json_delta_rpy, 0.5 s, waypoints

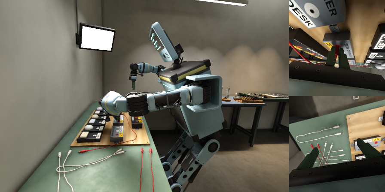R 354 -506 219, 0 0 -100, 0 100 0, 110. L 489 -65 52, -33 -56 -76, 86 -51 0, 11. Base. Camera 454 924 443, -15 -97 -21, -99 14 5

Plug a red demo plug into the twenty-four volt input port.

{"right": {"position": {"x": -0.1, "y": -0.1, "z": 0.0}}, "left": {"position": {"x": 0.0, "y": -0.2, "z": 1.3}, "grip": 0.24}, "base": {"forward": 0.1, "left": 0.1, "turn_left": 0.0}}
